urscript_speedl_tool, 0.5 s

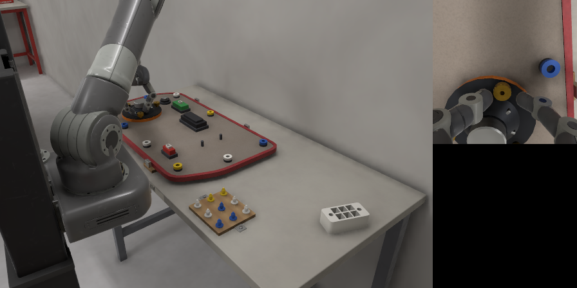R -316 575 1339, 0 100 0, -93 0 -37, 31, tips 0 -28 176, 30 125 157, 0 26 178, -30 123 159. Base. Camera 1516, -1 48 87, 100 2 0

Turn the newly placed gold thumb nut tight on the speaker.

speedl(in_tool([0.037, 0.025, 0.008, 0.00, 0.00, 0.00]), a=5)
rq_move(204)
set_thumb([0.000, 0.000, 0.000])
set_index([0.000, 0.000, 0.000])
set_middle([0.000, 0.000, 0.000])
set_ring([0.000, 0.000, 0.000])
set_base([0.000, 0.000, 0.000])
